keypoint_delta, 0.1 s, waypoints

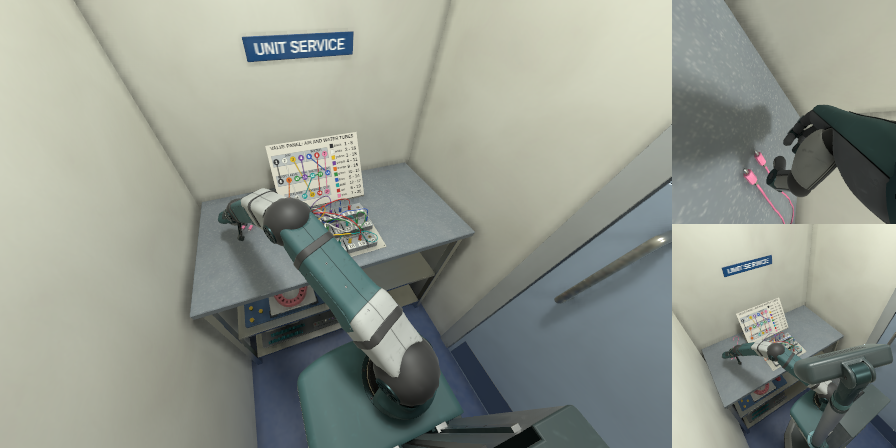R -408 684 642, 9 85 52, -99 0 17, 11, tips 17 28 106, 17 66 108, 6 43 74. Base. Head -19 47. Camera 740, 0 73 68, 100 0 0

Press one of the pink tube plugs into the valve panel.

R499501499504500498495500500t500499501i500500500m500501500 B500500500 E501500
